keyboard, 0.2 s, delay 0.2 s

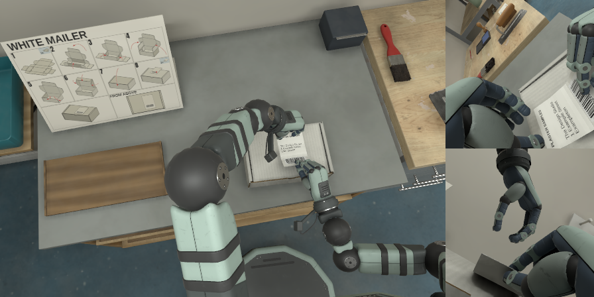R 202 903 249, -44 52 73, 5 -80 60, 0, tips 13 36 103, 14 43 105, 5 38 53, -9 36 47. L 167 852 316, 0 100 0, -94 0 -35, 24, tips 12 -21 105, 18 -58 105, 3 -57 105, -10 -58 102. Base. Camera 1006, -1 95 31, 100 1 0

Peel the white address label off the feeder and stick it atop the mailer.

L> d2 f27 x1
